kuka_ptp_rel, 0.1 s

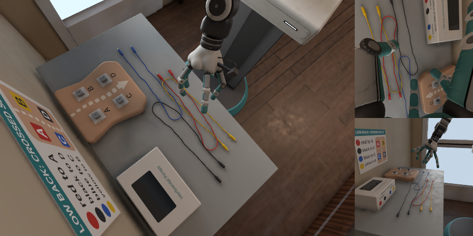R joints 5 17 134 85 18 -17, 547 34 246, 46 27 -84, 38 -92 -9, 83, tips 0 -57 147, 113 -36 129, 27 37 147, -27 37 147, -113 -36 129. Torso joints 760. Base. Camera 828 105 804, -29 -10 -95, -64 76 11

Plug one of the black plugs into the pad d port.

PTP_REL {A1 -2.33, A2 0.77, A3 -1.39, A4 -5.36, A5 -1.75, A6 8.44}
GRIP(63.7)
SET_thumb({thumb_x 0.0, thumb_y 3.5, thumb_z 0.0})
SET_middle({middle_x -2.0, middle_y -2.9, middle_z 0.0})
SET_ring({ring_x 2.0, ring_y -2.9, ring_z 0.0})
